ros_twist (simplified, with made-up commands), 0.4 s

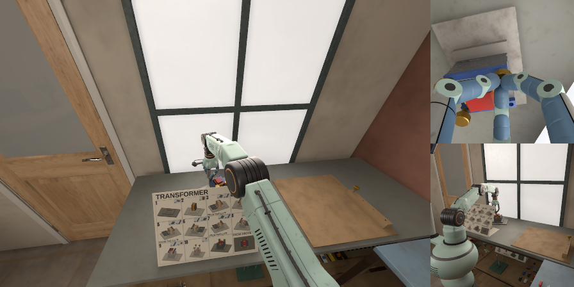R 671 145 117, -1 0 -100, 95 -31 -1, 3, tips 0 -12 145, 8 2 143, -8 3 143. Base. Camera 55 198 734, 84 -11 -53, -13 -99 0

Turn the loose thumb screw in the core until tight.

twist: {linear: {x: -0.001, y: -0.001, z: 0.000}, angular: {x: -0.02, y: -0.01, z: -2.06}}
gripper: {position: 0.013}
thumb: {thumb_x: 0.000, thumb_y: 0.000, thumb_z: 0.000}
index: {index_x: 0.004, index_y: 0.003, index_z: 0.001}
middle: {middle_x: -0.001, middle_y: 0.003, middle_z: 0.002}
cmd_vel: {linear: {x: 0.000, y: 0.000}, angular: {z: 0.000}}
